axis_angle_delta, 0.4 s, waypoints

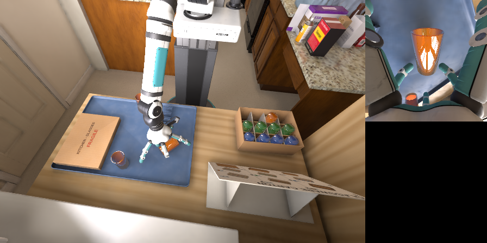R 665 -73 836, 16 16 -97, 98 -15 13, 158, tips 0 -118 127, 111 -36 129, 24 33 147, -69 95 129, -39 -12 147. Base. Camera 986 47 1552, -56 -6 -83, -14 99 2

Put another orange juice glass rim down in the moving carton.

position: 0.2 -0.2 0.0; rotation: -0.84 -0.46 -0.30 0.2; thumb: 0.0 0.0 0.0; index: 0.0 0.0 0.0; middle: -0.1 -0.2 0.0; ring: 0.0 0.0 -0.1; little: 0.2 0.1 0.0
base: 0.0 0.0 0.0
